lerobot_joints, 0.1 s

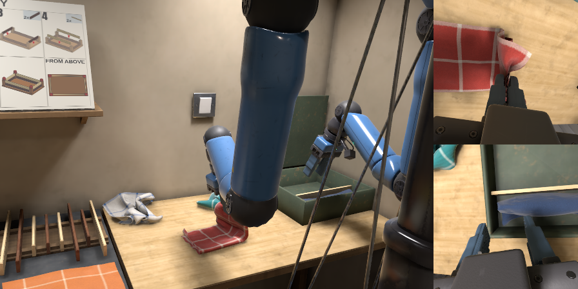R joints 11 -8 127 12 -101 -14, 435 -239 169, 34 14 -93, 13 -99 -10, 52. L joints -14 2 103 14 -100 22, 438 70 86, 1 -24 -97, 8 -97 24, 7. Torso joints 755. Base. Camera -424 577 549, 85 -45 -26, -45 -89 5
{"right_j1.pos": 11.1, "right_j2.pos": -7.6, "right_j3.pos": 126.6, "right_j4.pos": 11.9, "right_j5.pos": -100.6, "right_j6.pos": -13.6, "right_grip.pos": 55, "left_j1.pos": -14.3, "left_j2.pos": 2.0, "left_j3.pos": 102.7, "left_j4.pos": 13.7, "left_j5.pos": -100.0, "left_j6.pos": 22.1, "left_grip.pos": 8, "t1.pos": 755.3, "forward.pos": 0.0, "left.pos": 0.0, "turn_left.pos": 0.0}

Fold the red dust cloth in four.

{"right_j1.pos": 11.1, "right_j2.pos": -7.6, "right_j3.pos": 126.6, "right_j4.pos": 11.9, "right_j5.pos": -100.6, "right_j6.pos": -13.5, "right_grip.pos": 55, "left_j1.pos": -8.9, "left_j2.pos": 0.2, "left_j3.pos": 103.6, "left_j4.pos": 17.9, "left_j5.pos": -98.9, "left_j6.pos": 17.2, "left_grip.pos": 6, "t1.pos": 755.3, "forward.pos": 0.0, "left.pos": 0.1, "turn_left.pos": 0.0}
